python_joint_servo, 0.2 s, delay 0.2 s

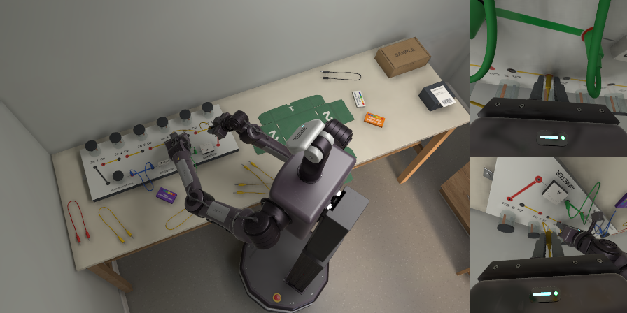R joints 7 -3 -18 112 17 -80 -15, 572 -90 1044, 62 16 -77, -26 97 0, 11. L joints 60 7 -72 42 -30 -24 72, 736 10 910, 59 -24 -77, 38 93 0, 20. Torso joints 838. Base. Camera -95 577 2612, 28 -36 -89, -79 -62 0
right.servo_j([0.131, -0.060, -0.315, 1.956, 0.294, -1.390, -0.254])
right.gripper.move(0.011)
left.servo_j([1.045, 0.130, -1.251, 0.737, -0.523, -0.423, 1.265])
left.gripper.move(0.020)
torso.move(0.838)
base.move(0.000, 0.000, 0.000)

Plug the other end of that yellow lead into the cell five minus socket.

right.servo_j([0.131, -0.059, -0.316, 1.956, 0.294, -1.390, -0.253])
right.gripper.move(0.000)
left.servo_j([1.041, 0.183, -1.233, 0.842, -0.557, -0.470, 1.294])
